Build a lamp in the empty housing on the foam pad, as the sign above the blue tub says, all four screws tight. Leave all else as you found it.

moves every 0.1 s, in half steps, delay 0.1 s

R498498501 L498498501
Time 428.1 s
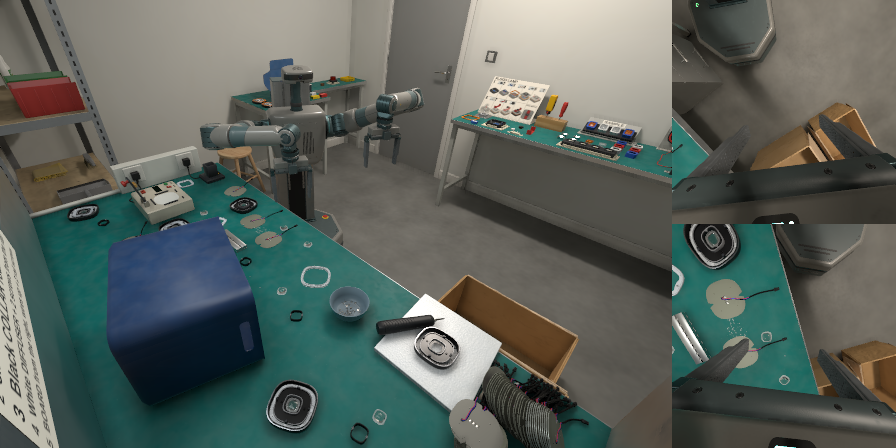C535 R458673545500600500595500530128e379618573 L552656597500600500595500530128e594602670

R499496503 L498494501
R499486503e504492499 L499486503e498490494
R499474503e504478499 L499474503e499476496
R499458503e504462499 L499458503e499462496
R499446503e504452499 L497446503e498452494
R498434501e504444500 L496432501e496444495
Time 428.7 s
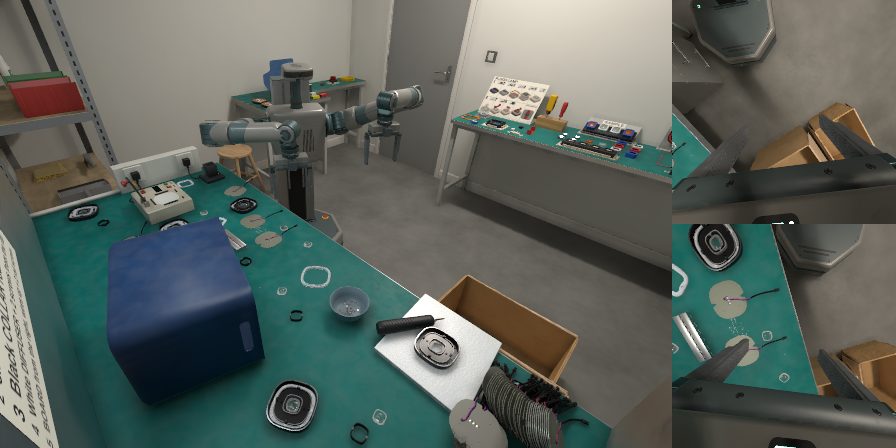C535 R458668545500600500595500530128e379615573 L552652597500600500595500530128e594598670

R498434501e504444500 L498434501e496444495
R498438501e504446500 L498438501e498446494
R498442501e504448499 L499444503e498448494
R498446501e504450499 L498446501e500448494
R499446503e504450499 L498446501e500448494
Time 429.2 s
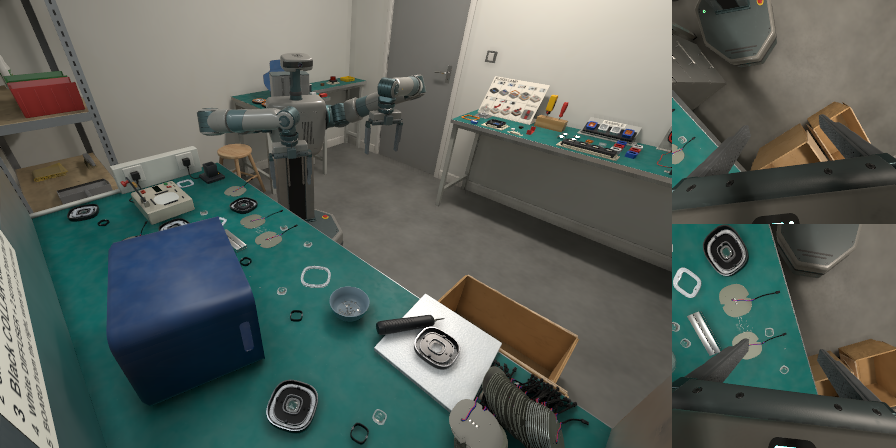C535 R458656545500600500595500530128e379603574 L552639597500600500595500530128e593587670

R499444503e504448499 L498444501e498446494
R499442503e504448499 L499442503e499446496
R498442501e504448499 L499440503e499446496
R498442501e504448499 L497442503e498446494
R498444501e504448499 L496444501e498448494
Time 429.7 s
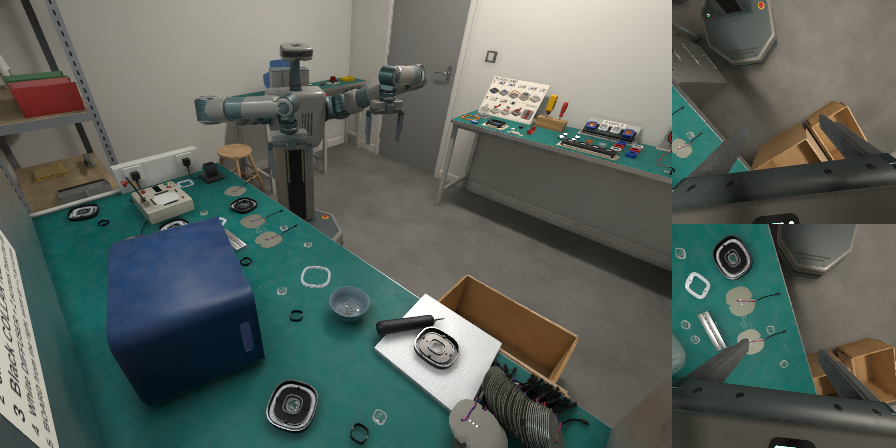C535 R458645545500600500595500530128e379592574 L552628597500600500595500530128e593576670

R499446503e504450499 L496446501e498448494
R499446503e504450499 L498446501e498450494
R499448503e504452499 L499446503e500450494
R499446503e504450499 L499444503e500448494
R497448503e503450497 L499448503e500448496
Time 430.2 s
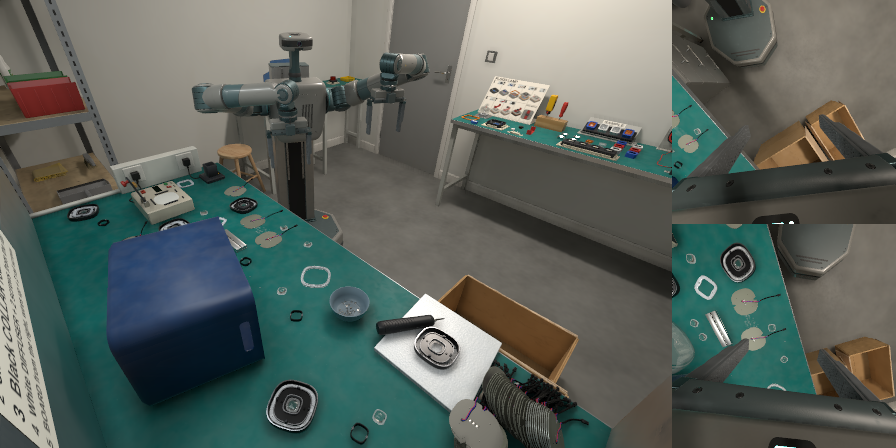C535 R458634545500600500595500530128e379581574 L552617597500600500595500530128e593565670

R496456501e501452497 L499456503e500450496
R496468501e501466497 L499468503e500464496
hold
L498492501
L498496501
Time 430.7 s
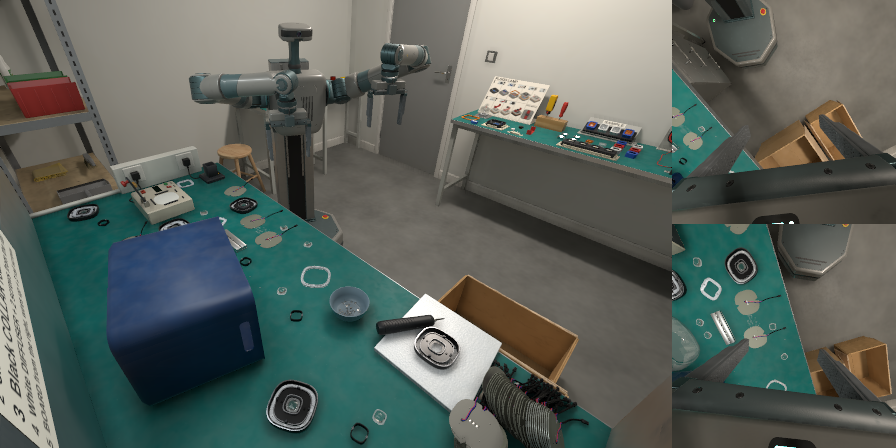C535 R458627545500600500595500530128e379572573 L552611597500600500595500530128e594556670

hold
R499496503
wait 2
B501501500
B505502500
B510504499
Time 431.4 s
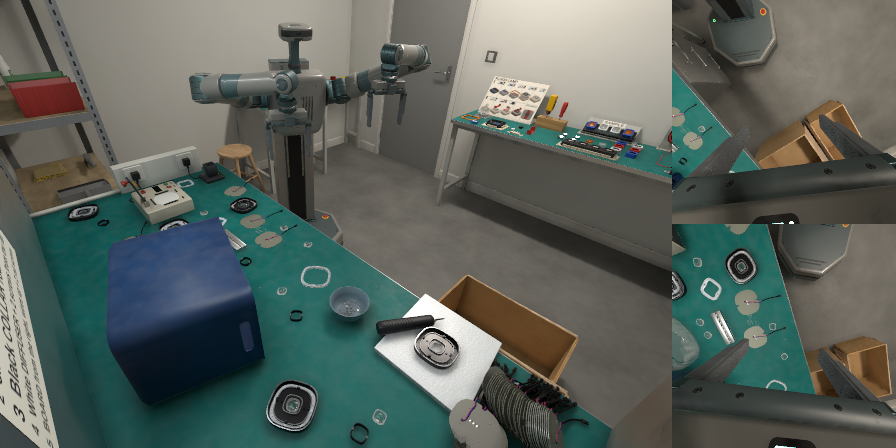C535 R458627545500600500595500530128e379572573 L552610597500600500595500530128e594556670

B514506499
B518508499
B523509499
B528511498
B531513498
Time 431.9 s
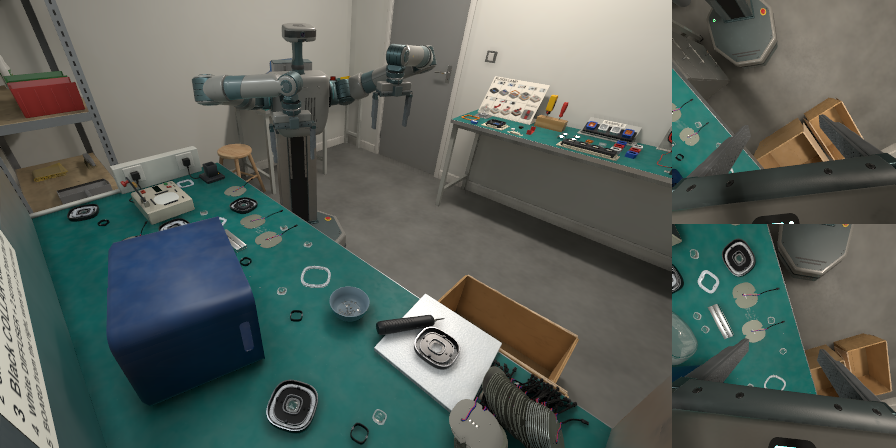C535 R464627538500600500595500530128e384572567 L558610589500600500595500530128e599556662

B534514498
B538515498
B542517498
B545519497
B547520497
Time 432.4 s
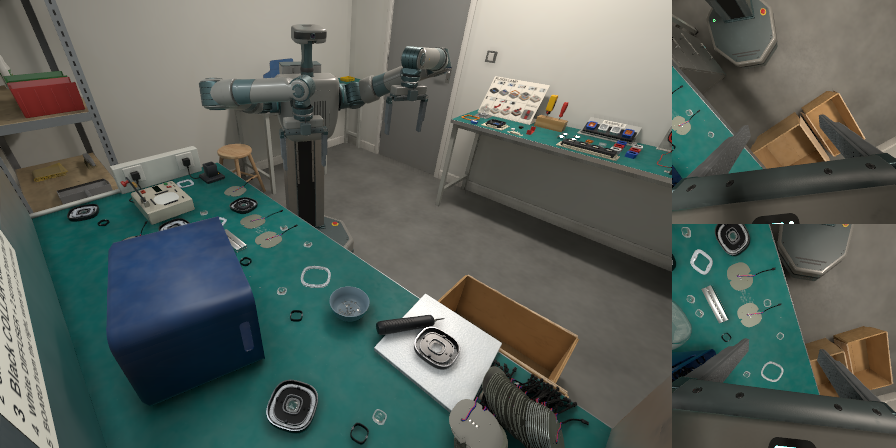C535 R475627522500600500596500529128e396572551 L570610573500600500596500529128e612556645

B549520497
B552521497
B554522497
B555523497
B556523496
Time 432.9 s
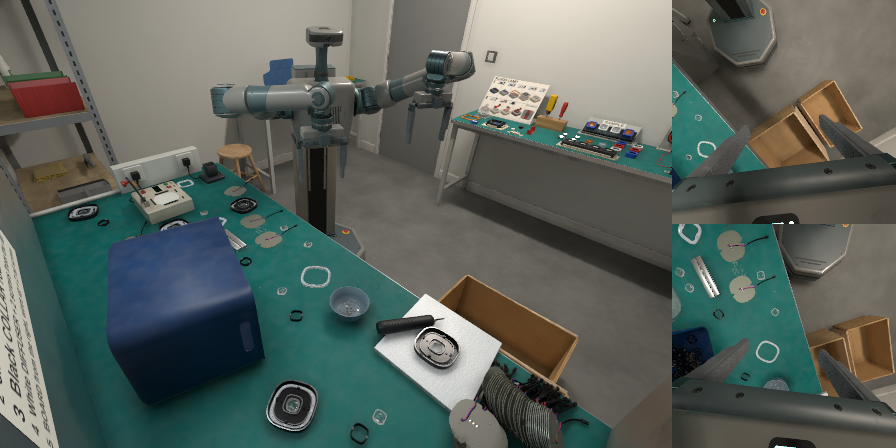C535 R492627499500600500596500528128e413572529 L587610549500600500596500528128e630556621

B557523496
B558523497
B557523497
B557523496
B556523496
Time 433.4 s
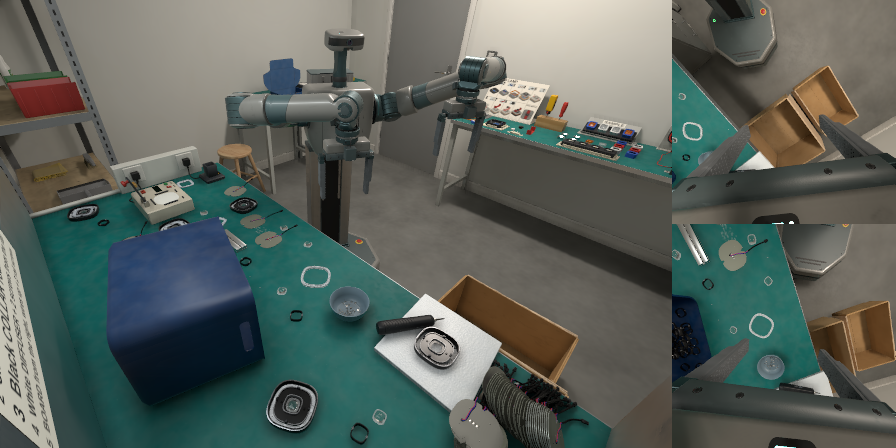C535 R511627473500600500596500527128e432572504 L606611521500600500596500527128e650556593

B555523497
B554523497
B552522497
B550520497
B548519497
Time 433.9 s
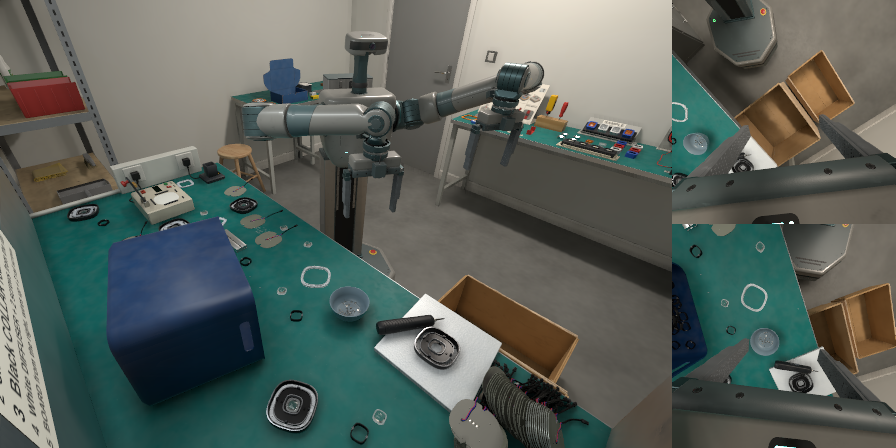C535 R528627448500600500597500526128e450572480 L625611494500600500597500526128e670556566

B545518497
B542517497
B538516498
B535515498
B531513498
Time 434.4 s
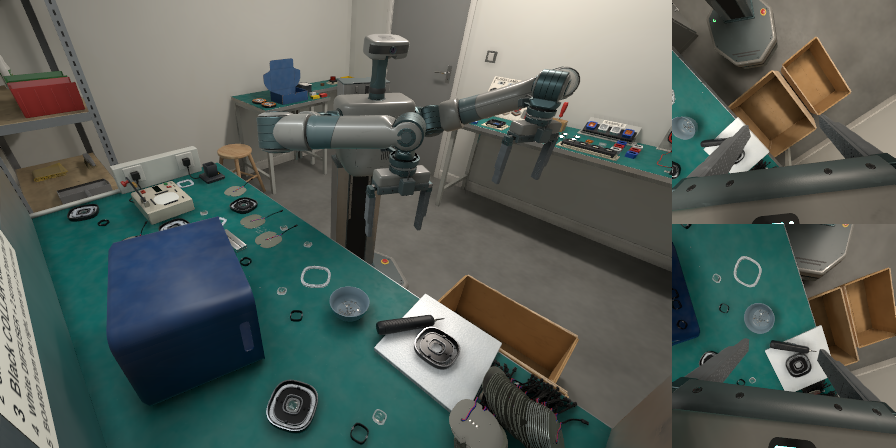C535 R542627427500600501597500525128e464572460 L639611473500600500597500525128e684556544

B527511498
B523509499
B519508499
B515506499
B510504499
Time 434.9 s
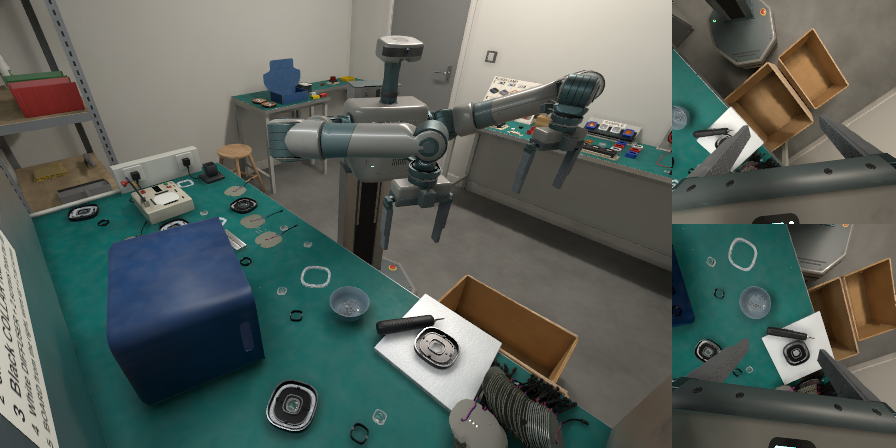C535 R550627415500600501597500524128e472572448 L647611460500600500597500524128e693556531

B505502500
hold
hold
hold
hold
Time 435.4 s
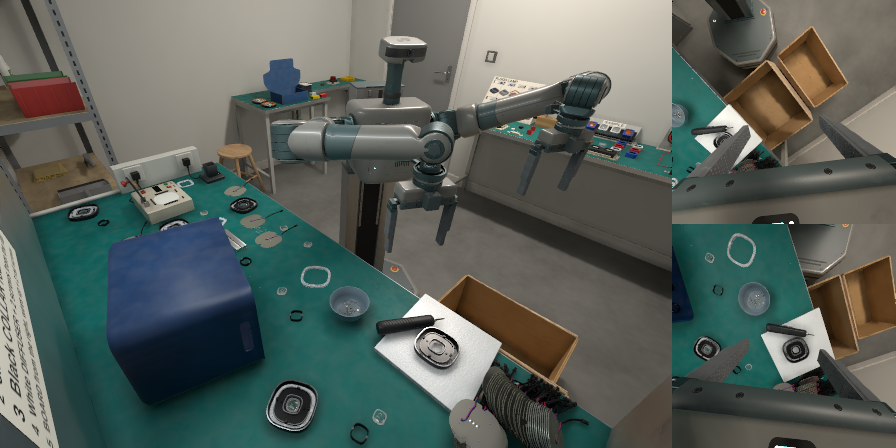C535 R551627413500600500597500524128e474572446 L648610458500600500597500524128e695556528

hold
R486512512500498500460
R467526526500494500460
R441548545500488500460
R421568560500484500469
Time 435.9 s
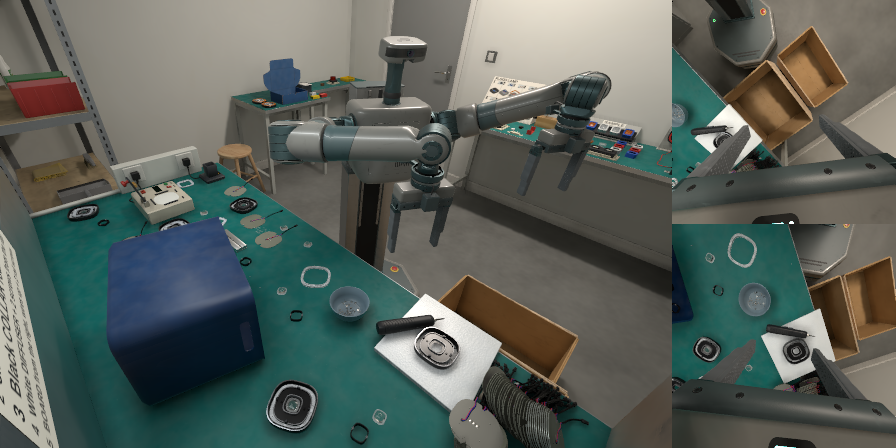C535 R550629414500600500597500525089e472573446 L649611457500600500597500524128e695556528

R408582571500482500500
R400590579500480500500
R397594582500480500500e383556536
R395596583502478499500e388554543
R393596584502478499500
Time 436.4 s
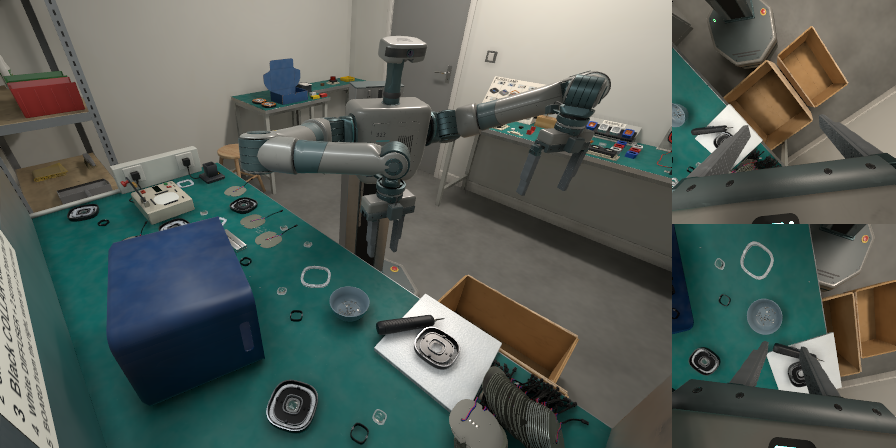C535 R532645427500600499593500537058e450583451 L648610457500600500597500524128e695556528

R393596584502478499500 L499498503
R396596585502480499500
R396596585501480502500
R396596585501480502500
R396596585501478502500
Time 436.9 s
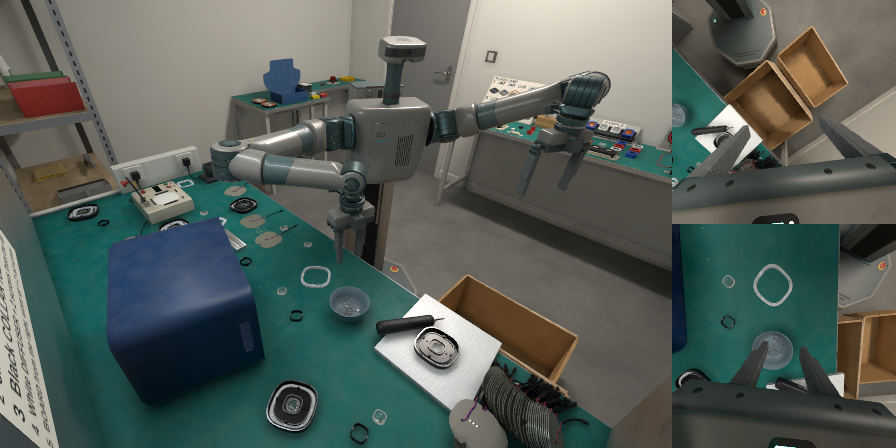C535 R511665444501600500586500550058e428594463 L648610457500600500597500524128e695556528

R395594583500478500500e407548591
R399594581500480500500e417538594
R419588567500484500500e435536580
R442580549500488500500e458530556
R468564528
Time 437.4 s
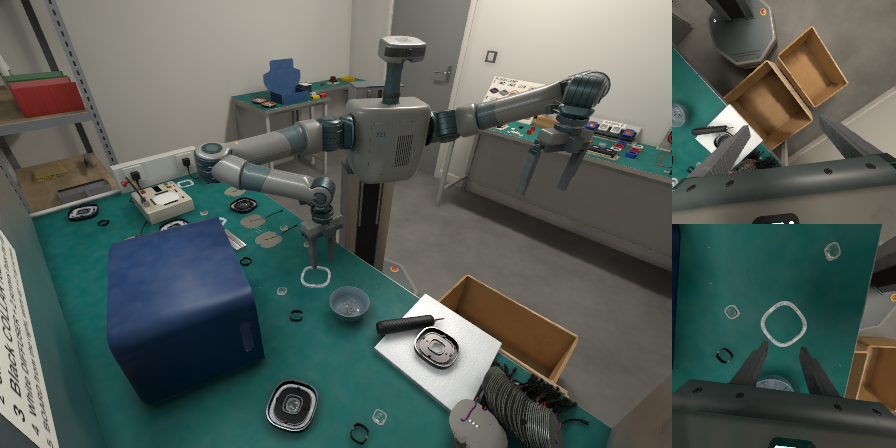C535 R491685460500600499578500562058e409604481 L648610458500600500597500524128e695556528

R484550513
R496528506
hold
R501502502
hold
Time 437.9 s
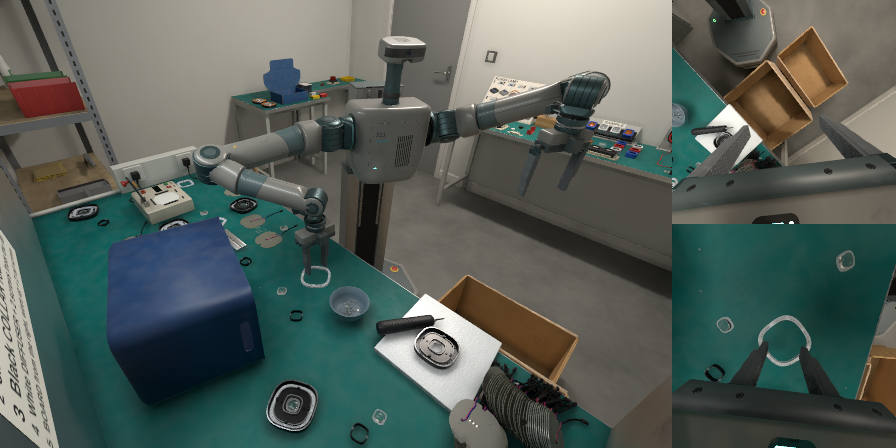C535 R486694463500600500576500564058e406607485 L648610457500600500597500524128e695556528

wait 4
R501496502
hold
hold
hold
R500520504501498502500
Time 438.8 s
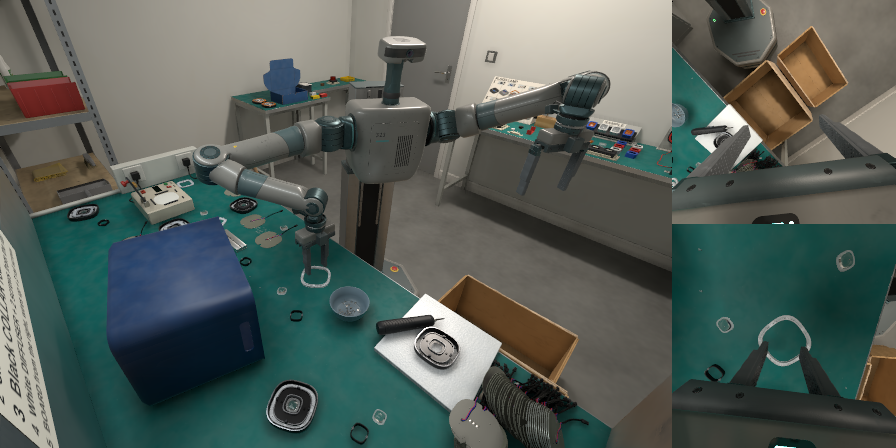C535 R486694463500600500577500564058e406607485 L648610457500600500597500524128e695556528

R499540507
R499550507
R499546507
R500534504
R501524504
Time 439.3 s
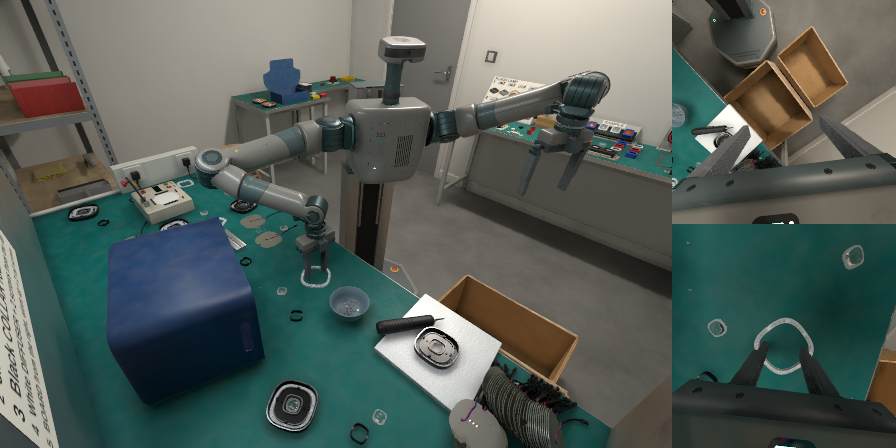C535 R486702464499600500576500565058e408610483 L648610457500600500597500524128e695556528

hold
hold
hold
hold
R498498501500500500514
hold
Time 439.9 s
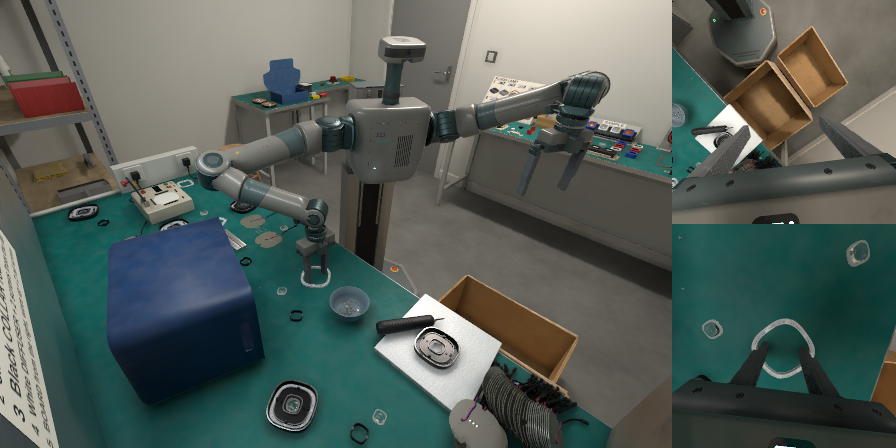C535 R486704464499600500576500565058e408612483 L648610457500600500597500524128e695556528

hold
R501498502
hold
hold
R501482502
R501460502
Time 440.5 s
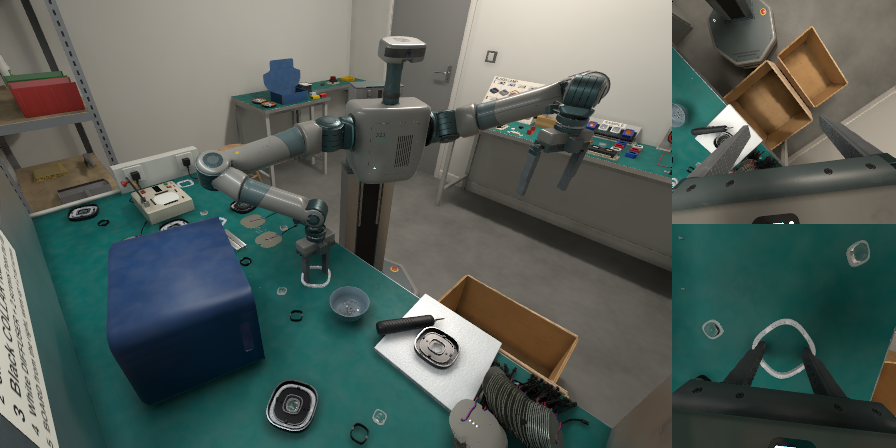C535 R486704464499600500576500565069e408612483 L648610457500600500597500524128e695556528

R505426496
R517404489
R548410464500508500500e535462452
R582434437500518500500
R610462413500524500500
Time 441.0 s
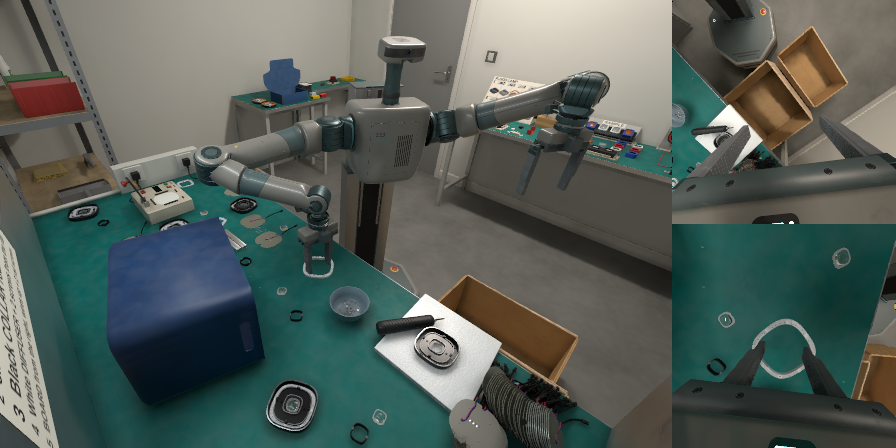C535 R490690461500600500577500564069e408607482 L648610458500600500597500524128e695556528

R623482403500526500500
R628492401500526500500
R630496400499528498500
R630496400499528498500e632498410
R630498399499528498500
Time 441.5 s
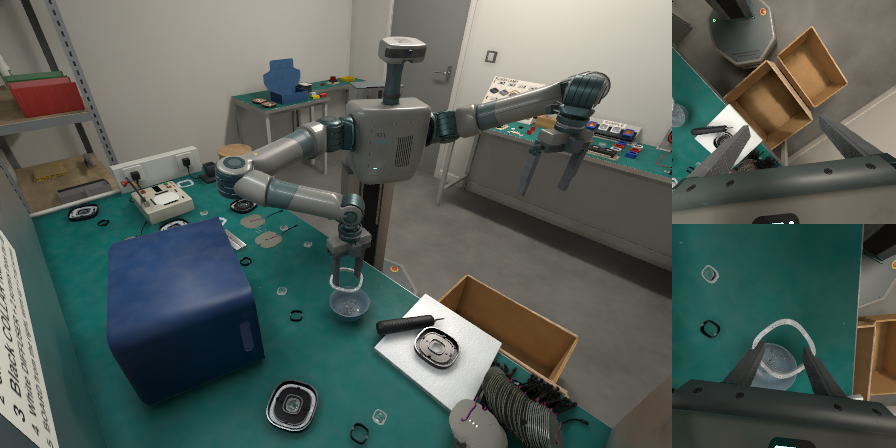C535 R515687440499600501588500548069e431605460 L648610457500600500597500524128e694556528

R631498398497526499500
R631498396497526499500
R629498397497526499500
R629498397497528499500
R627498397497528499500
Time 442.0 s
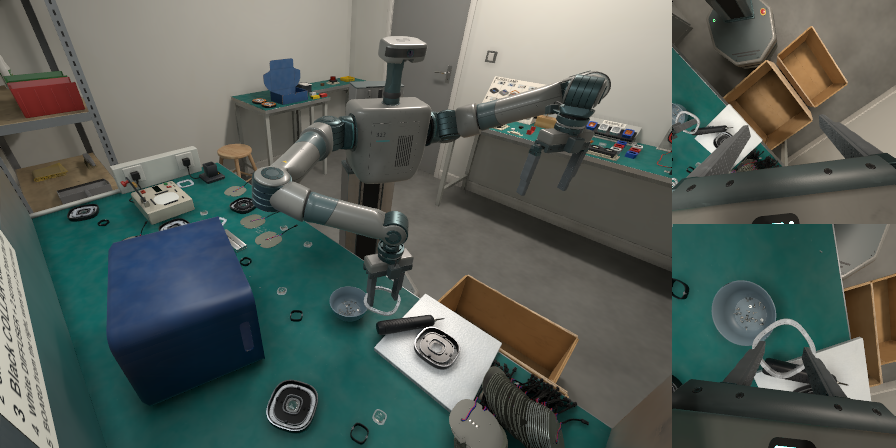C535 R541687419499600501595500531069e459605445 L648610457500600500597500524128e695556528

R627498397497528499500
R627498397497526499500
R622500402497526499500
R606506415497522499500
R581516433496518500500
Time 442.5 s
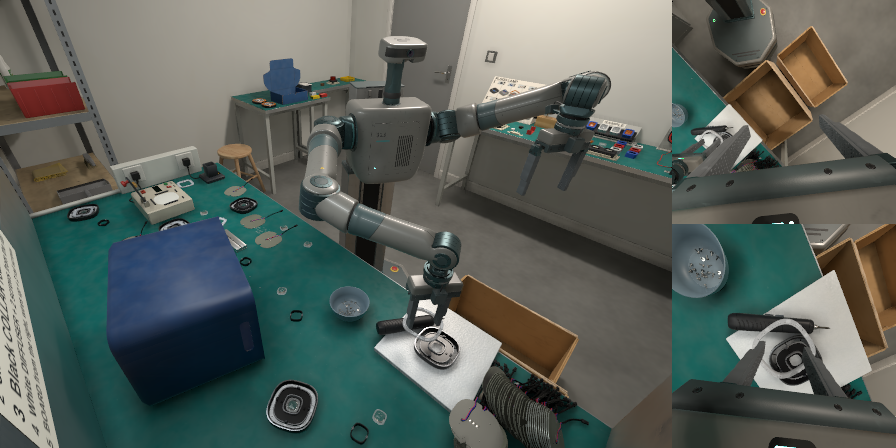C535 R567687398500600502599500512069e490608439 L649610457500600500597500524128e695556528

R548526457
R522530478
R503524490
hold
hold
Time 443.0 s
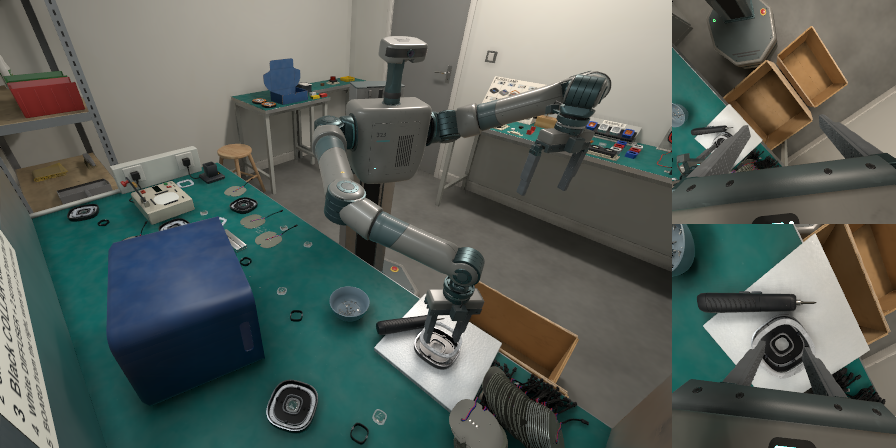C535 R576692391500600501600500506069e507611440 L649610458500600500597500524128e695556528

hold
hold
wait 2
R494498502
hold
hold
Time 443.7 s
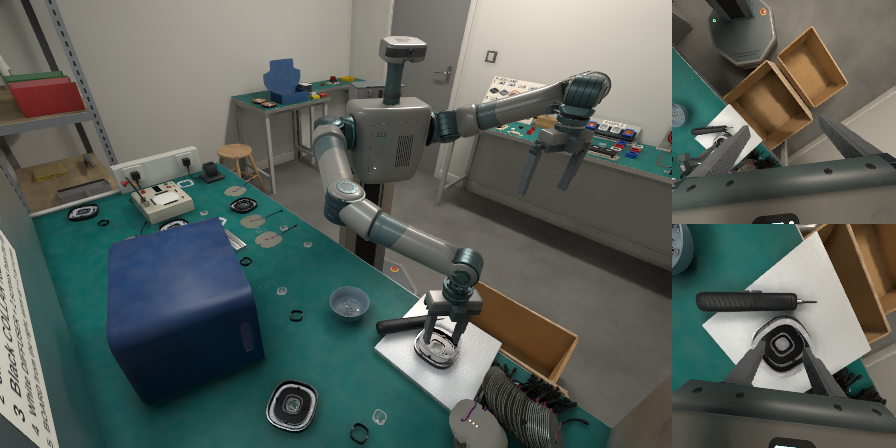C535 R576692391500600500600500506069e507612440 L649610458500600500597500524128e695556528

hold
R494512502499502498500
R492526501
R492534501
R494530500
